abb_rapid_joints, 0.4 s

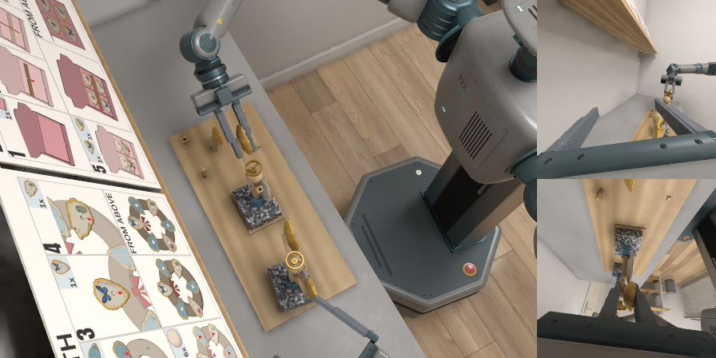R joints 98 52 -101 98 -40 59 112, 594 -152 227, -11 76 -64, -99 -13 1, 25. L joints 25 62 -16 109 -52 39 -42, 633 285 288, 53 -85 -7, -82 -53 23, 128. Torso joints 697. Base. Camera 728 412 1404, -12 -37 -92, -94 35 -1
T_ROB_R: MoveAbsJ [97.9,52.5,-101.3,97.6,-39.9,58.8,111.9], vmax, fine, tool0;
T_ROB_R: g_MoveTo 25.5;
T_ROB_L: MoveAbsJ [25.1,62.1,-16.4,108.5,-51.9,39.1,-41.8], vmax, fine, tool0;
T_ROB_L: g_MoveTo 128.0;
Set_torso [697.4];
Set_base [0.0,0.0,0.0];

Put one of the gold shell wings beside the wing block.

T_ROB_R: MoveAbsJ [97.4,52.0,-101.3,97.8,-40.3,58.1,111.4], vmax, fine, tool0;
T_ROB_R: g_MoveTo 0.0;
Set_base [0.1,0.1,0.0];
